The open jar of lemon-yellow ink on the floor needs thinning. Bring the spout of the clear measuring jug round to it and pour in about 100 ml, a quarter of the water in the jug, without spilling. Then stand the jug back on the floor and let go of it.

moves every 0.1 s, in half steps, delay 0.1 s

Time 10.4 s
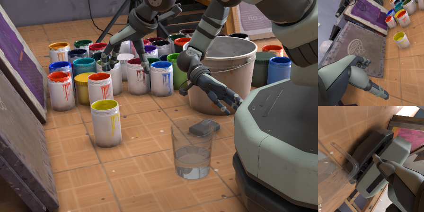C524 R534635537485538409598519491024t550585563i522617585m504626589r486617587e549559577 L478587497500600500590500456081t513510603i518411604m503411605r489410602e520504429

Rt502498502i498467510m500472513r501483509
Rt504495504i498463503m500457508r502464509
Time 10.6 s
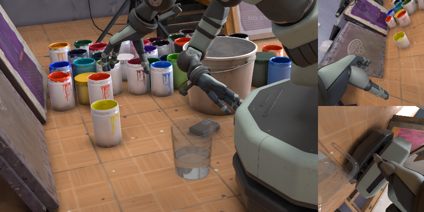C524 R534635537484538409598519491017t550585563i521608591m504622592r486615589e549559577 L478587497500600500590500456081t513510603i518411604m503411605r489410602e520504429

Rt502497503i499469496m500460500r502458500
Rt502498501m500472493r502467493
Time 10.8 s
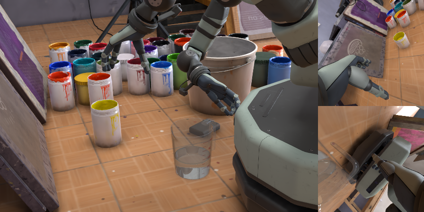C524 R534635537484538409598519491000t552583566i520580594m504591600r487590597e549559577 L478587497500600500590500456081t513510603i518411604m503411605r489410602e520504429

Rt502499500m500486495
Rt502498500i500496498
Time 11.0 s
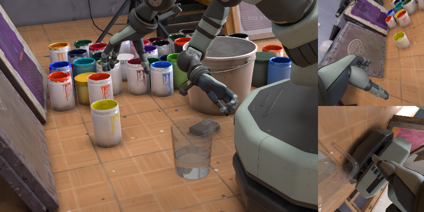C524 R534635537485538409598519491000t553582566i520571590m504574595r489569591e549559577 L478587497500600500590500456081t513510603i518411604m503411605r489410602e520504429

hold
R502504500
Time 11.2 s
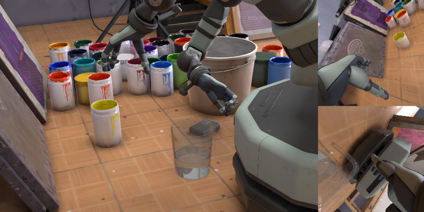C524 R534635537485538409598519491000t554581566i520569589m504571594r489566589e549559577 L478587497500600500590500456081t513510603i518411604m503411605r489410602e520504429

R502512500
R502526500
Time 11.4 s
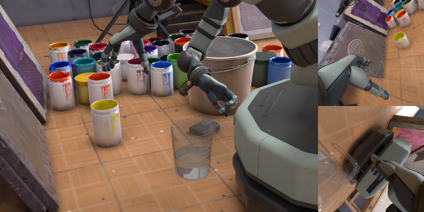C524 R534635537485538409598519491000t554580567i520568588m504571594r489566589e549559577 L478587497500600500590500456081t513510603i518411604m503411605r489410602e520504429

R504542503
R504556503
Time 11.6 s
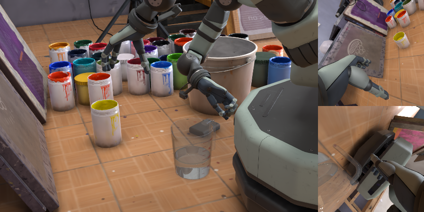C524 R534638537485538409598519491000t554580567i520568588m504571594r489566589e549562577 L478587497500600500590500456081t513510603i518411604m503411605r489410602e520504429

R502560502
R500560500500500502500
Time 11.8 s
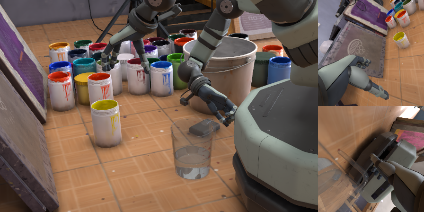C524 R534645537485538409598518491000t554580567i520568588m504571594r489566589e550568578 L478587497500600500590500456081t513510603i518411604m503411605r489410602e520504429

R498558498
R495558493
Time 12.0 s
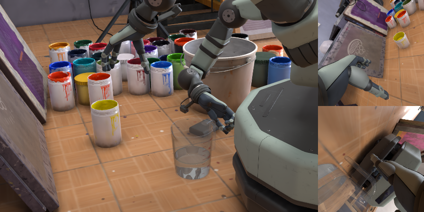C524 R534651537485538409598519492000t554580567i520568588m504571594r489566589e553575579 L478587497500600500590500456081t513510603i518411604m503411605r489410602e520504429

R488556488
R482546485
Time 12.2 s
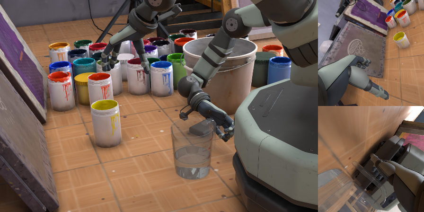C524 R534657536485538409598519492000t554580567i520568588m504571594r489566589e556583579 L478587497500600500590500456081t513510603i518411604m503411605r489410602e520504429

R478528483
R478512483
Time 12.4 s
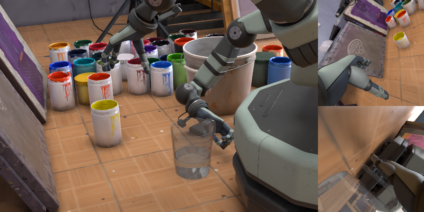C524 R532662535485538409598519492000t554580567i520568588m504571594r489566589e559590578 L478587497500600500590500456081t513510603i518411604m503411605r489410602e520504429

R484504486
R491500491
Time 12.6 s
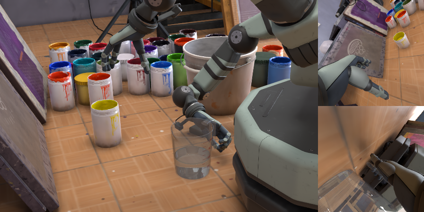C524 R529663533485538409598519492000t554580567i520568588m504571594r489566589e560594576 L478587497500600500590500456081t513510603i518411604m503411605r489410602e520504429

hold
hold
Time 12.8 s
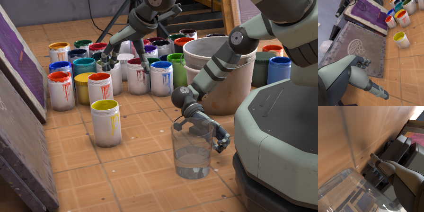C524 R529663532485538409598519492000t554580567i520568588m504571594r489566589e560595575 L478587497500600500590500456081t513510603i518411604m503411605r489410602e520504429

Ri499496498m500495498r500496498
Ri499489494m500488493r501489493
Ri499489494m500488493r501489493
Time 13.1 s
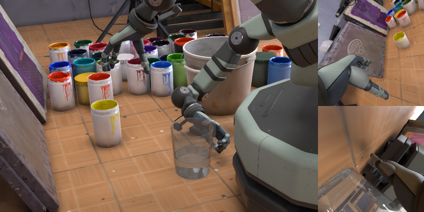C524 R529663532485538409598519492000t554580566i520567588m504570593r489565588e560595575 L478587497500600500590500456081t513510603i518411604m503411605r489410602e520504429

Ri500490493m500489492r500490493
Ri500492492m500491492r500491492
